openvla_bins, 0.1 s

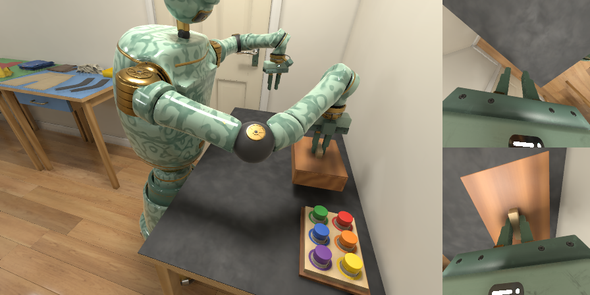R 303 5 671, 1 83 56, 97 14 -21, 15. L 254 -297 1061, -2 82 57, -98 10 -18, 24. Base. Camera 1298, 1 -83 -56

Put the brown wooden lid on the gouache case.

127 130 117 128 129 128 0 128 128 128 128 128 128 56 128 128 128
